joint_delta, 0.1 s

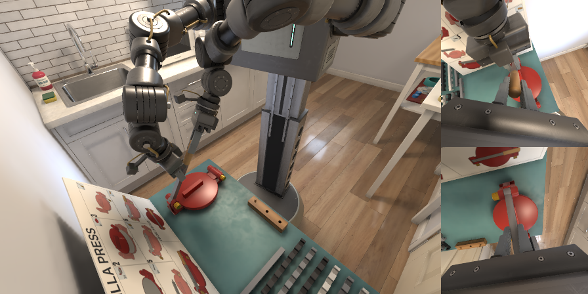R joints 90 -5 -118 50 -74 30 -25, 567 -54 142, -24 4 -97, -15 -99 0, 16. L joints 106 -14 -120 108 -67 -28 -11, 504 -45 216, 58 -8 -81, -58 -75 -34, 22. Torso joints 884. Base. Camera 796 328 627, -56 -49 -67, -61 79 -7

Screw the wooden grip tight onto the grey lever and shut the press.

R501498498496499504497485 L504500494501509502197478 B500500500
